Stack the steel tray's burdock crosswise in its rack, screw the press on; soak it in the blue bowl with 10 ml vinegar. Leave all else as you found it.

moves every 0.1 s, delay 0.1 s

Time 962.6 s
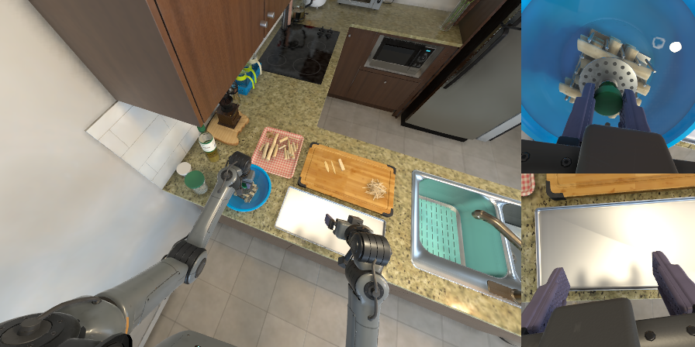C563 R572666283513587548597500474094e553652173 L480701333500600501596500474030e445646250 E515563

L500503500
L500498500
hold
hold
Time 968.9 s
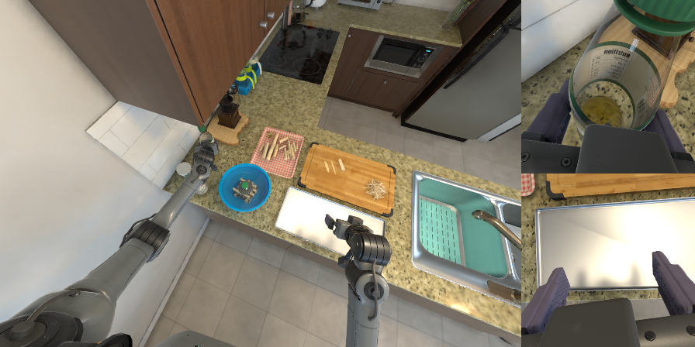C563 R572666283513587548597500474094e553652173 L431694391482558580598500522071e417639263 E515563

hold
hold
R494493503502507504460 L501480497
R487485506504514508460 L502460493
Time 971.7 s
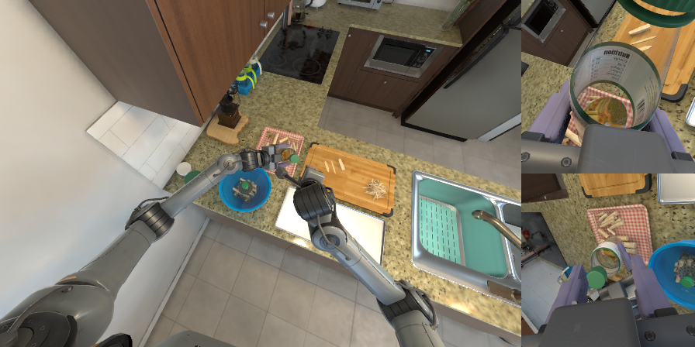C563 R536635315518573566464567435050e587635225 L533668354581544538501564423070e422630276 E515563

R494497510503508506500 L526498490505518499500
R498499503501502502500 L508499497
hold
hold
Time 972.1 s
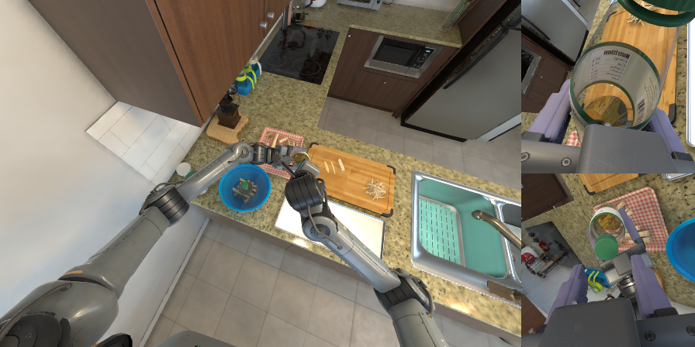C563 R533634319519572567449565444050e585632231 L545668350589542517481569430070e433623284 E515563

hold
L500498501501500500500
R502504504500500501492
R505512512501500502500
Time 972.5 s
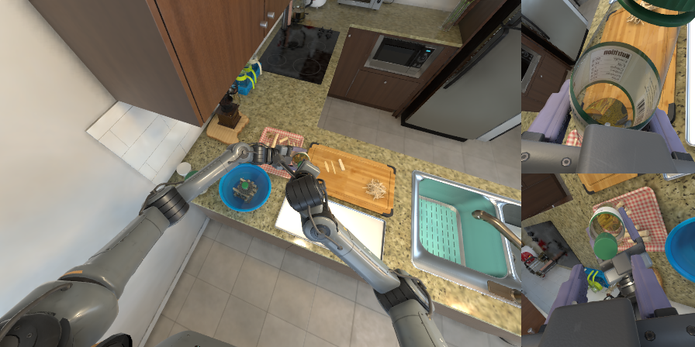C563 R533634319518572567449565444050e585633230 L545668350589542517481569430070e433623284 E515563

R507519517501500503500
R508521518500500503500
R506517515500500502500
R504511510501500501500
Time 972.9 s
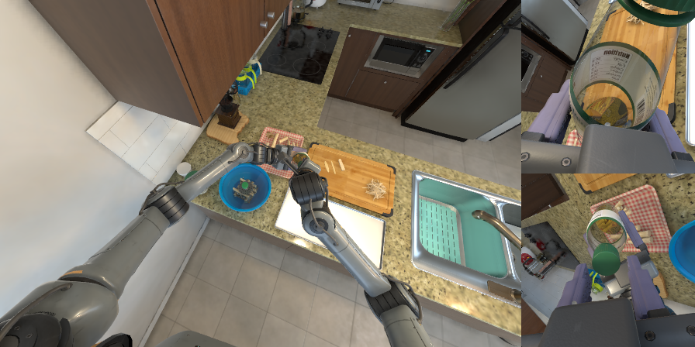C563 R536641326515573567447563444042e579638226 L545668350589542517481569430070e433623284 E515563

R502505505
hold
R500500501
R500500501500500500460
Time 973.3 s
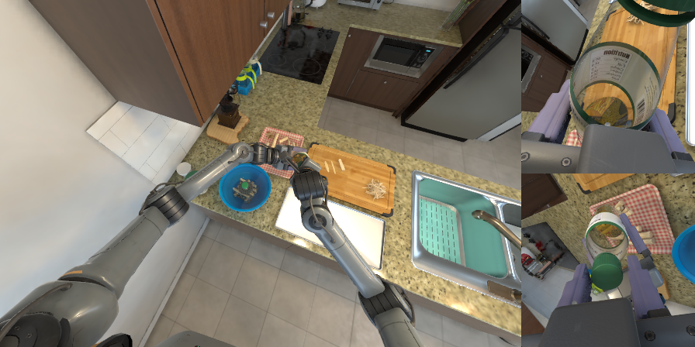C563 R537644328515572568446563444042e577639225 L545668350589542517481569430070e433623284 E515563

R500500500500500500460
R500500500500500500460
hold
hold
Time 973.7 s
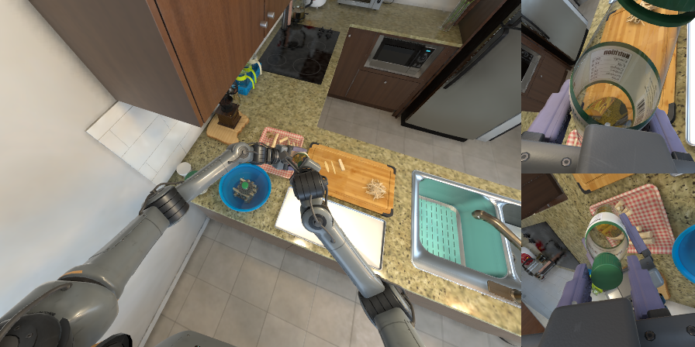C563 R537644329515572568446563444042e577639225 L545668350589542517481569430070e433623284 E515563

R500500500500500500467 L500499501501500499500
hold
hold
hold
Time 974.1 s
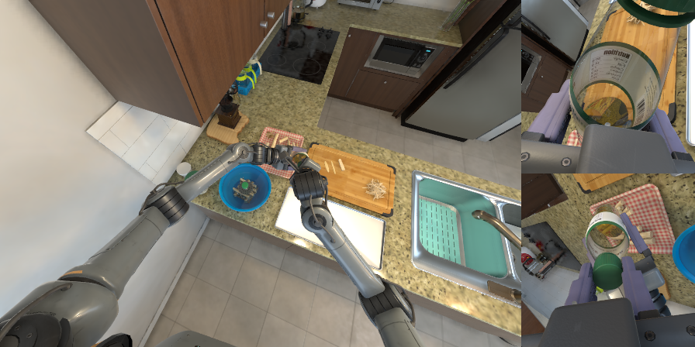C563 R537644329515572568446563444031e577639225 L545668350589542517481569430070e433623284 E515563

hold
hold
hold
R500499500498492492500
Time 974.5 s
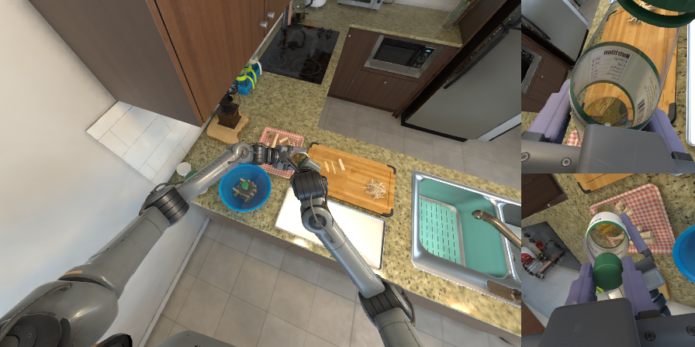C563 R537644329515572568446563444031e577639225 L545668350589542517481569430070e433623284 E515563

R500499500496482483500
R499500499493470473500
R499500499492462464500
R500499499491459461500 L500499500
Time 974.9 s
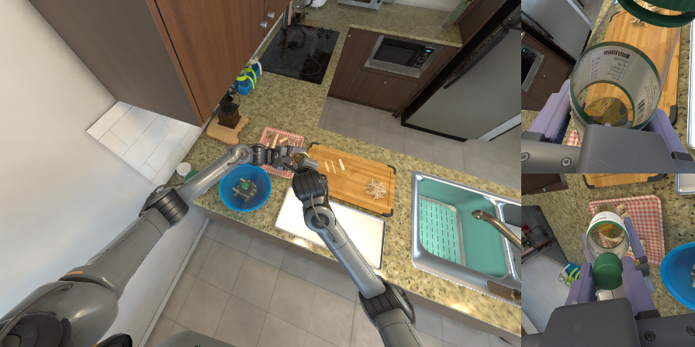C563 R537644329515572568486569429031e578639224 L545668350590541518483569430070e433623283 E515563

R500499500491459462500
R500500500492460463500
R500499500492460463500
R500499500491461463500
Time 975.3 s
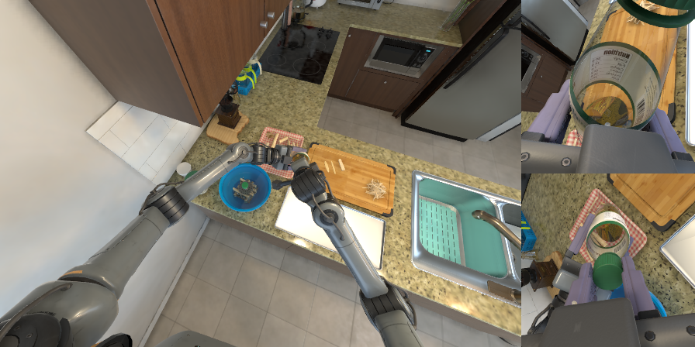C563 R537644329515572568558549435031e578640224 L545668350589542517481569430070e433623284 E515563

R499499500492461463500
R500499500492460463500 L500499501502500500500
R500499500491460463500 L500499500502500500500
R500500500491461463500
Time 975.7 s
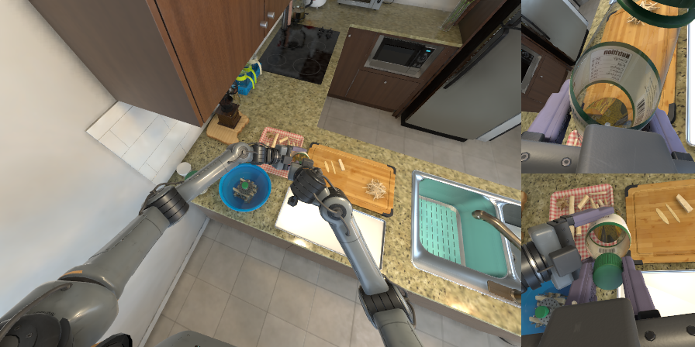C563 R537644328515572568598496483031e576639225 L545667350589542517481569430070e433623284 E515563

R500500500492460463500e493497511
R501500500492460463500 L501499501
R500499500492461463500
R499499500492461463500
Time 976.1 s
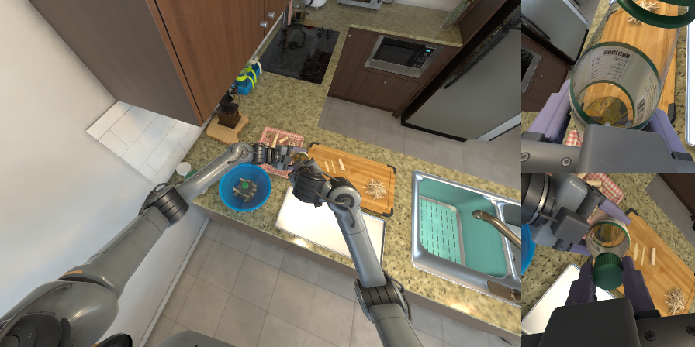C563 R537644328514572568572445543031e574638229 L545667350589542517481569430070e433623284 E515563

R499499500491460463500e493499506 L500499501502500500500
R500500500491460463500e496501501
R500500500492460463500e497501500
R500500500492461463500e495502500
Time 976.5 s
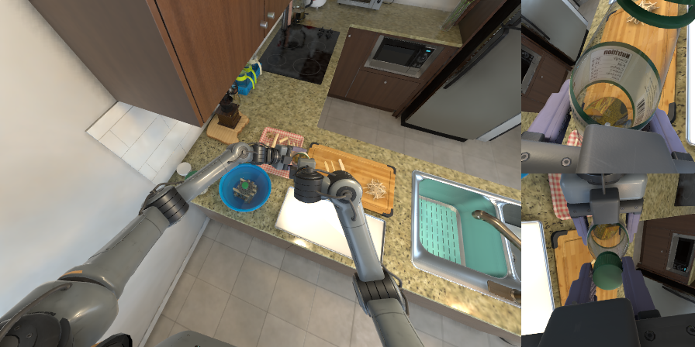C563 R537644328514572568497432573031e573637232 L545668350589542517481569430070e433623284 E515563

R499499500492461463500e495502499
R499499499492460462500e496501498
R500498499491460462500e493504497
R499498498491460463500e492505496
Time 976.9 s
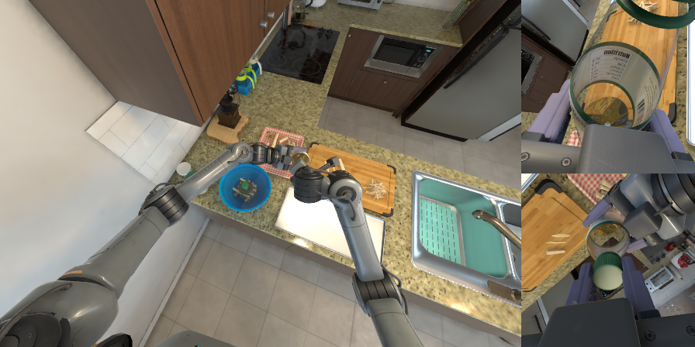C563 R537643328515572568424465554031e572637232 L545667350589542517481569431070e433623284 E515563

R499498497492463466500e492504496
R500498498496477479500
R501499500499492492500
hold
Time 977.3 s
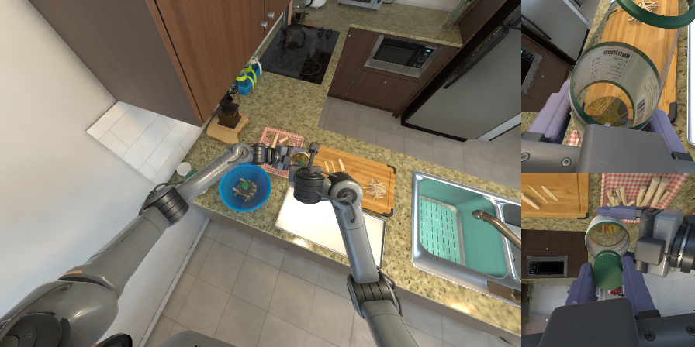C563 R537643327514572568401510510031e569638231 L545668350589542517481570431070e433623284 E515563

L500499500500500499500
hold
hold
R497490493e478512490
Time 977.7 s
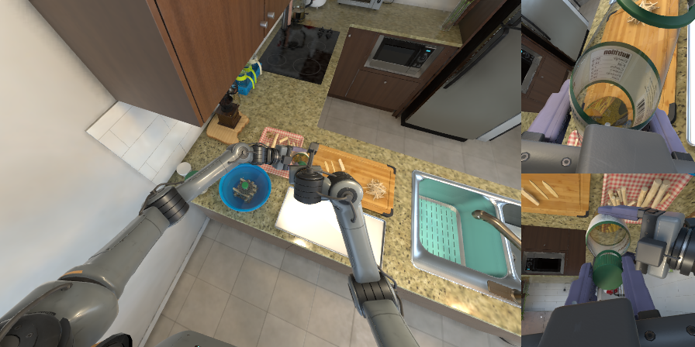C563 R537643327515572568401512509031e570638231 L545668350589541517481569430070e433623283 E515563

R495482484e460519482 L500499501
R495481480e457515483 L499501502503501499500
R498481483e464508487 L499500504505502497500
R499488490e478504493 L495501507507501496500
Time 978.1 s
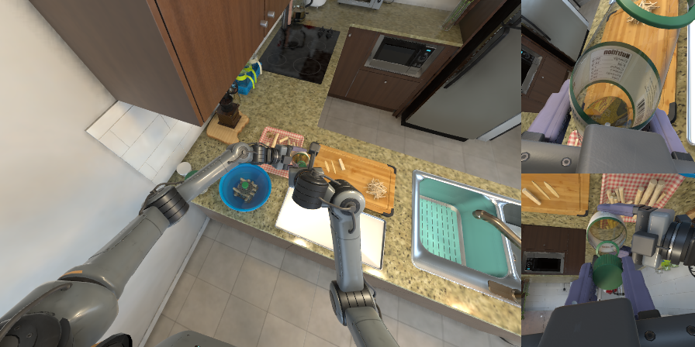C563 R535636322514572568401512509031e556644225 L545668350590541517481570431070e433623284 E515563

Re493501497 L488504509510500497500
L482506510512499497500
R500500500 L479506511512499497500
L476508511513500497500
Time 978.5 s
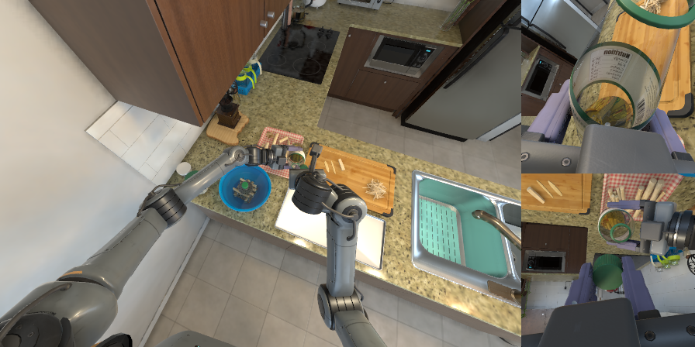C563 R535633319515572568401512509031e551645224 L540669354592534521484580442070e430624282 E515563

L475509510514500497500
L473510509513499497500
L472510509512499497500
L472510508512499497500
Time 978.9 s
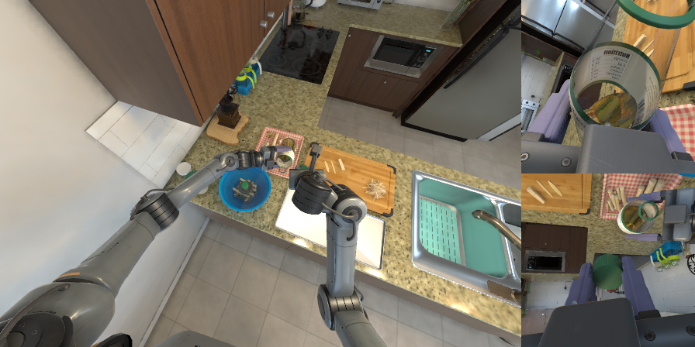C563 R535633319515572568401512509031e550645224 L529674358593525528489590458070e424627280 E515563

L473510507512499497500
L475510505511500497500
L478509505509500498500
L481507504508500498500
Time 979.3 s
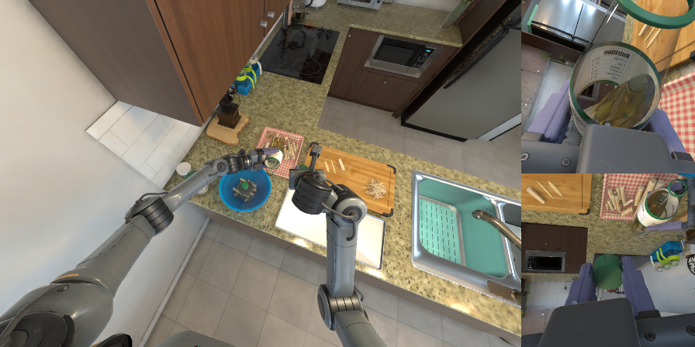C563 R535633319515572568401512509031e550645224 L517679361594515532493596474070e421628278 E515563

L484505503507500498500
L489503502506500498500
L494500502505500498500
L498498501504500499500
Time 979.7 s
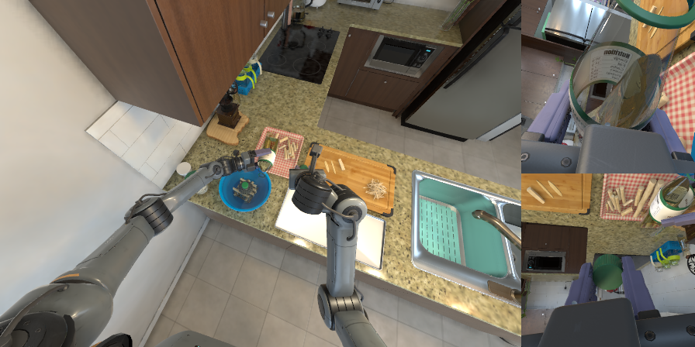C563 R535633319515572568401512509031e550645224 L510681362594510533495599484070e421628278 E515563

L500496501
L500496501502500499500
hold
hold
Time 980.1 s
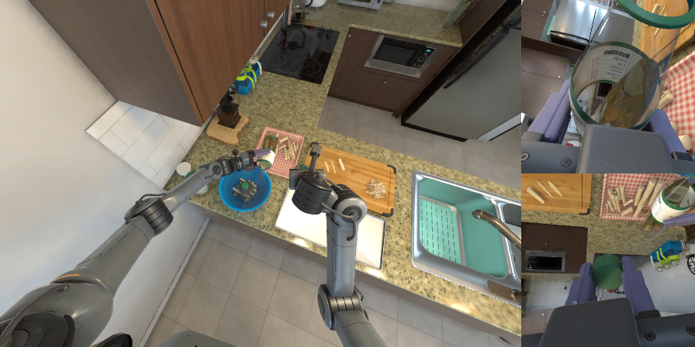C563 R535633319515572568401512509031e550645224 L509680362594507533496599488070e421628277 E515563

hold
hold
L500498500
hold
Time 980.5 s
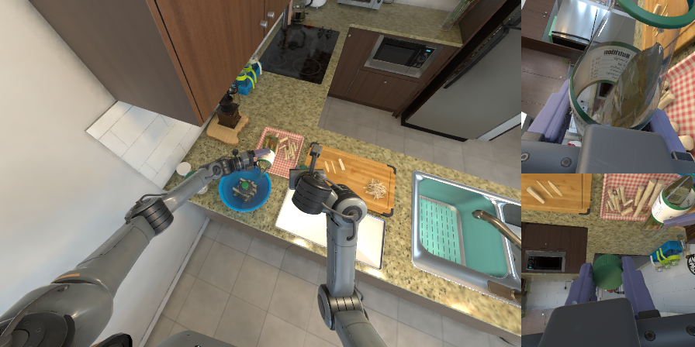C563 R535633319515572568401512509031e550645224 L509680362594507533497599488070e421628277 E515563

hold
hold
hold
hold
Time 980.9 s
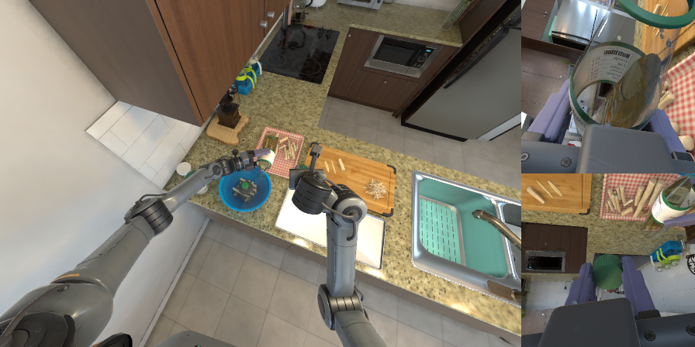C563 R535633319515572568401512509031e550645224 L509680362594507533497599488070e420628277 E515563

hold
hold
hold
hold
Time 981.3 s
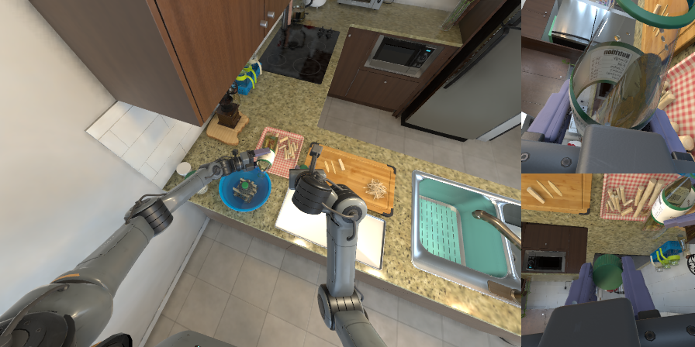C563 R535633319515572568401512509031e550645224 L509680362594507533497599488070e420628277 E515563

L500499501
hold
hold
hold
